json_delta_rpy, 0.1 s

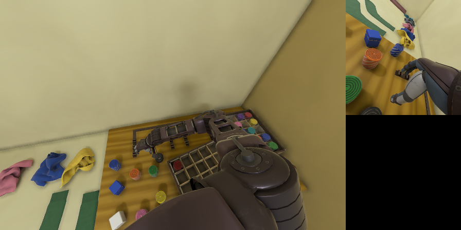R 416 -31 925, -2 0 -100, 58 82 -1, 61, tips 12 2 104, 20 76 106, 5 76 106, -8 34 56, -18 33 50. Base. Camera 115 -43 1586, 54 -32 -78, -52 -85 0

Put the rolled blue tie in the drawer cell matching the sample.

{"arm": {"position": {"x": 9.8, "y": 23.6, "z": -0.5}, "rotation": {"roll": -0.1, "pitch": -0.1, "yaw": -7.6}}}
